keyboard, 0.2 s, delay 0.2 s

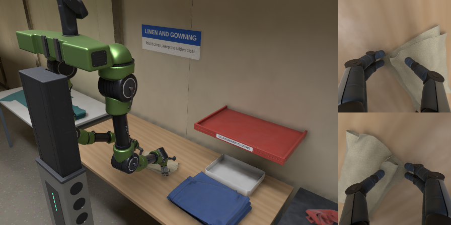R -11 1072 1361, 14 97 20, 4 20 -98, 42, tips 0 -30 145, 12 29 146, -12 29 146. L -227 1073 1512, 13 97 21, 91 -20 37, 43, tips 0 31 145, 12 -29 147, -12 -29 147. Base. Camera 1107, 1 43 90, 100 -1 0

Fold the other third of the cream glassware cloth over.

R> a1 r5 s1 L> r5 s1
